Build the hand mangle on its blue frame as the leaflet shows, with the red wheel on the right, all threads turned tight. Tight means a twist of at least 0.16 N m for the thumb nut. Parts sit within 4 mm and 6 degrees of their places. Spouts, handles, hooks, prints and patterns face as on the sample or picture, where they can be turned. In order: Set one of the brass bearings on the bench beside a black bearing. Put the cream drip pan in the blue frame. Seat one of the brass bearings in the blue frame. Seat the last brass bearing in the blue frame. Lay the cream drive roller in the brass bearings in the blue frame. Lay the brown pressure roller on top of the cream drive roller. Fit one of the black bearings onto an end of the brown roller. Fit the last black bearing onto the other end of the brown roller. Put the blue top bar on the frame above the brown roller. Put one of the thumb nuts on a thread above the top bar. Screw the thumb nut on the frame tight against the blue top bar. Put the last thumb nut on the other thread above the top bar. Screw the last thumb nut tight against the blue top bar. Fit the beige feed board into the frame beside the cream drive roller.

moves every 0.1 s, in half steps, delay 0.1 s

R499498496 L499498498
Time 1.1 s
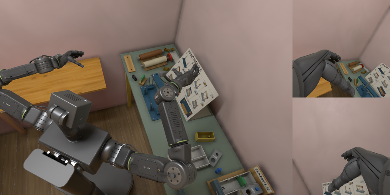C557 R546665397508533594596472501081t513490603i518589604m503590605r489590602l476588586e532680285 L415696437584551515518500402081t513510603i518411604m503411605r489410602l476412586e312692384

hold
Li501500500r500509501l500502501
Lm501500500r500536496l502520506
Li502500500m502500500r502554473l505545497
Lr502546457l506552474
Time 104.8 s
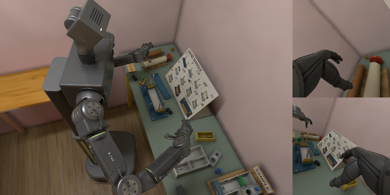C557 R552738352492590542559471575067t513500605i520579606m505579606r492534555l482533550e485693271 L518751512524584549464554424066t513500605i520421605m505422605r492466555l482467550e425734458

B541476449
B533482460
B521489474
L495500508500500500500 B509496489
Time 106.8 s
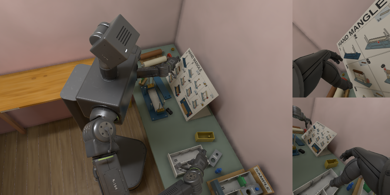C557 R564738318499590543571470564067t513500605i520579606m505579606r492534555l482533550e484693250 L557752483529584545454554429065t513499605i520422605m505422605r492466555l482467550e457734445

L464522552487462501500
L456526559487456501500
L454528565486452503500e529512487
L451530568486452503500
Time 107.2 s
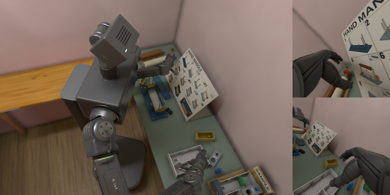C557 R564738318499590543571470564067t513500605i520579606m505579606r492534555l482533550e484693251 L552755491521587544468549419064t513499605i520422605m505423605r492466555l482467550e460736442

L451530568485450501500
L451530568485450501500
L452528570485450501500e553514488
L452528570485450501500e567518474
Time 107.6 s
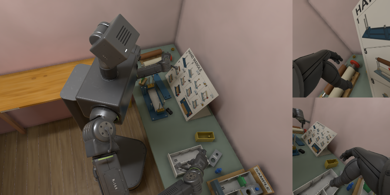C557 R564738318499590543571470564067t513500605i520579606m505579606r492534555l482533550e484693251 L545759501510590542488543410064t513499605i520422605m505423605r492466555l482467550e465737440

L452530570486450503500e581520465
L453532567486452503500e592516465
L454534565486454503500e596510470
L458538559488458502500e589502481
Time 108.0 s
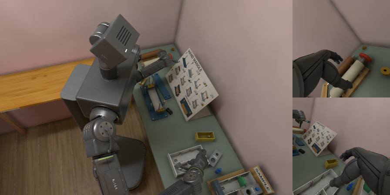C557 R564738318499590543571470564067t513500605i520579606m505579606r492534555l482533550e484693250 L537765513498594534516534407064t513499605i520422605m505423605r492466555l482467550e476740436

L462544553490464502500e580498491
L470544544492474501500e565494497
L476540533496482500500e546494502
L485534523498490501500
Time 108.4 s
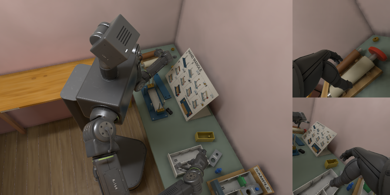C557 R564738318499590543571470564067t513500605i520579606m505579606r492534555l482533550e484693250 L530772522490596527534528411064t513499605i520422605m505423605r492466555l482467550e489740434

L490526514
L494516507
hold
hold
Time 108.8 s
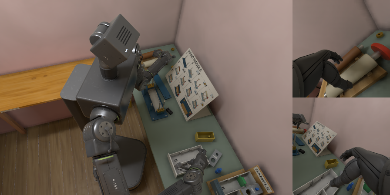C557 R564738318499590543571470564067t513500605i520579606m505579606r492534555l482533550e484693250 L529776524489596525538528412064t513499605i520422605m505423605r492466555l482467550e492740435

hold
hold
L499504503497500497500
L497508503493500492500
L495518508484500485500
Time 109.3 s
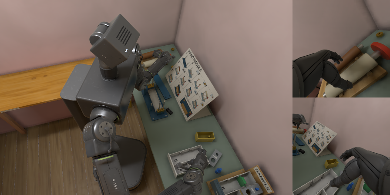C557 R564738318499590543571470564067t513500605i520579606m505579606r492534555l482533550e484693250 L529777525489596525538527412064t513499605i520422605m505423605r492466555l482467550e492740435

L492528512477502479500
L490536514471502475500
L490540514468502472500
L490540514467502470500
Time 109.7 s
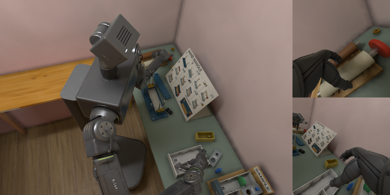C557 R564738318499590543571470564067t513500605i520579606m505579606r492534555l482533550e484693250 L528782526501599512540511409064t513499605i520422605m505423605r492466555l482467550e492739437

L490538512470502471500
L492530512476502477500
L493522509483502483500
hold
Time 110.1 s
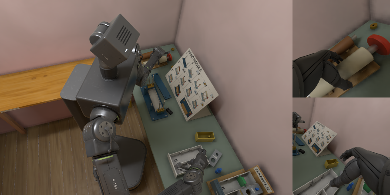C557 R564738318499590543571470564067t513500605i520579606m505579606r492534555l482533550e484693250 L527788527515599496539490408064t513499605i520422605m505423605r492466555l482467550e492738441

hold
Lr499500501
L497502499499500498500
hold
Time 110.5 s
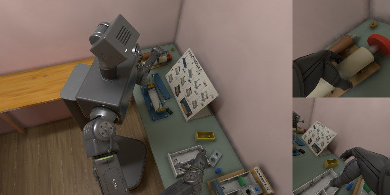C557 R564738318499590543571470564067t513500605i520579606m505579606r492534555l482533550e484693251 L527789528518598493538487409064t513499605i520422605m505423605r492466554l482467550e492738442

Lr500500502
Lt499497500i500502500m500503500
Lt499495500i500505500m500505500r500500501
hold
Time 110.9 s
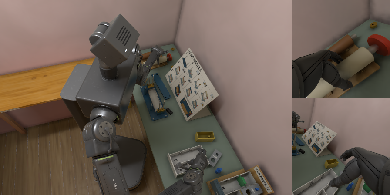C557 R564738318499590543571470564067t513500605i520579606m505579606r492534555l482533550e484693251 L527789528518598493538486409062t513498605i520423605m505424605r492466555l482467550e492738442

Lt500495500i500505500m500505500
Lt500496500i500505500m500505500
Lt500496500i500505500m500505500
Lt500496500i500505500m500505500
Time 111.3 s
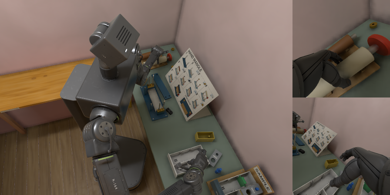C557 R564738318499590543571470564067t513500605i520579606m505579606r492534555l482533550e484693251 L527789528518598493538486409052t512493605i520429605m505429605r491466555l482467550e492738442

Lt500496500i500505500m500505500
Lt500501500i500505500m500505500
Lt500499500i500501500m501500500
Lt501484498i499507499m500506498r500499500l500500499
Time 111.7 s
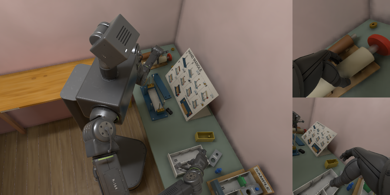C557 R564738318499590543571470564067t513500605i520579606m505579606r492534555l482533550e484693251 L527789528518598493538486409046t512492605i520434606m505434605r491466555l482467550e492738442

Lt503468493i498514497m500513496r500500498l500500498
Lt504459487i498520496m499519494l501500498
Li498519496r500500498l501500498
Lt504459486i498521495m499520494r500500498l501499498
Lr500500498l501500498
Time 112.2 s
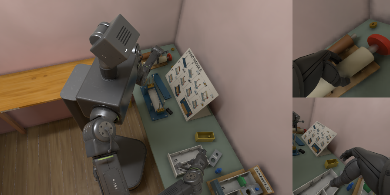C557 R564738318499590543571470564067t513500605i520579606m505579606r492534555l482533550e484693251 L527789528518598493538486409042t513489604i520435605m505435605r491466553l482467549e492738442

Lr500500498l500500498
Lm500520493r500500498l500500498
hold
Lr500499498l500500498
L498494501
L498486501
